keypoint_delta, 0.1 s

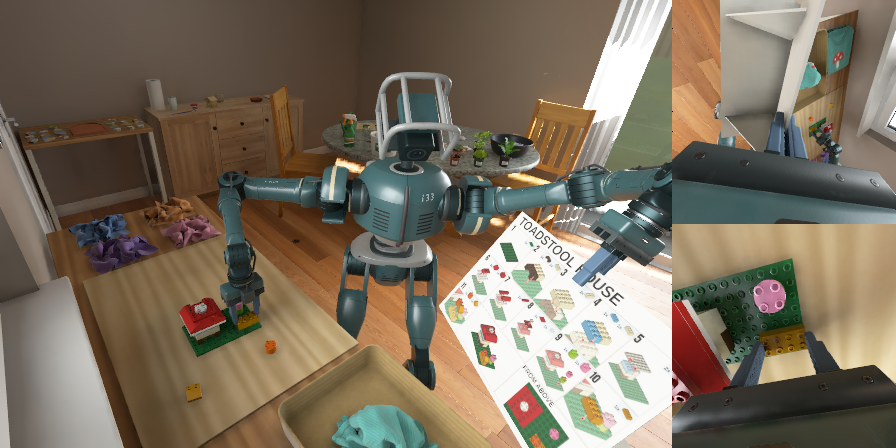R -236 778 802, 1 100 -1, 80 0 60, 57. L 452 398 518, -49 87 -8, -85 -50 -15, 3. Base. Camera 828, 2 50 87, 100 -3 0

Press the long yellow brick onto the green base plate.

R500516501509499507491499493 L499499500504503500496498498 B500500500
